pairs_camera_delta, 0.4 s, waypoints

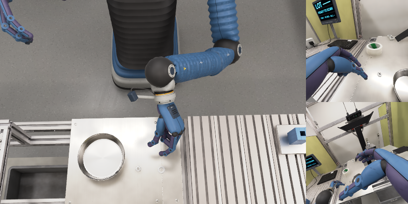R -254 -206 728, 80 57 19, -47 79 -40, 116, tips 15 -27 139, 23 111 142, 6 111 142, -11 111 137. L 13 139 934, -32 77 55, -71 -58 39, 17, tips 16 -17 145, 15 -62 143, 6 -35 80, -9 -32 70. Camera 995, 0 -37 -93

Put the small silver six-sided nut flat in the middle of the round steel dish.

R: position x=+1 y=+0 z=-1 rotation rx=+0.0 ry=+0.0 rz=+0.0 | L: position x=-7 y=+9 z=+8 rotation rx=+1.1 ry=+1.2 rz=+0.1 grip=-5 thumb thumb_x=-2 thumb_y=-3 thumb_z=+0 index index_x=+0 index_y=+2 index_z=-1 middle middle_x=+0 middle_y=+1 middle_z=+1 ring ring_x=+0 ring_y=+0 ring_z=+0
